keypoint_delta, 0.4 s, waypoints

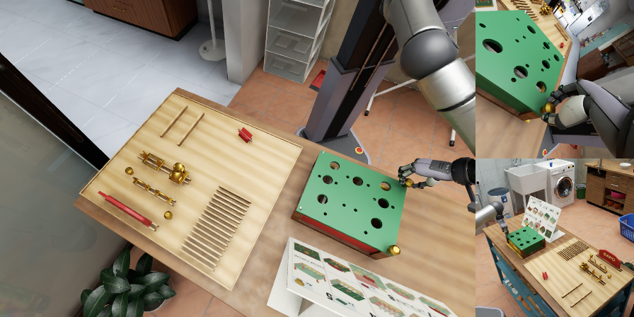R 464 629 263, 1 100 0, -79 0 62, 18, tips 11 22 104, 20 52 105, 6 55 106, -8 36 48. Base. Camera 748, -2 88 48, 100 3 0

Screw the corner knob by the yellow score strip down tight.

R500499500468500502534500501t502511497i499496499m500495498r500499500 B500500500
